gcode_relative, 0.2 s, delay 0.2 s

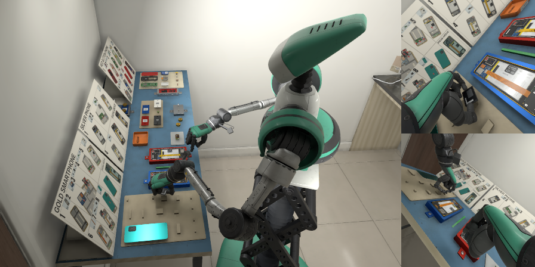R 417 -103 925, 31 31 -90, 65 62 43, 0, tips 21 44 80, 18 47 124, 6 44 74, -10 40 66, -22 39 59. L 474 155 880, 0 0 -100, -100 -1 0, 20, tips 16 -22 107, 17 -70 108, 7 -45 66, -10 -42 59, -22 -41 54. Base. Camera 88 1031 1941, 19 -76 -62, -97 -26 2

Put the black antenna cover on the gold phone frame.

T2 G91 G1 X6.0 Y-6.8 Z0.9 A0.0 B0.2 C-7.4 S5.3
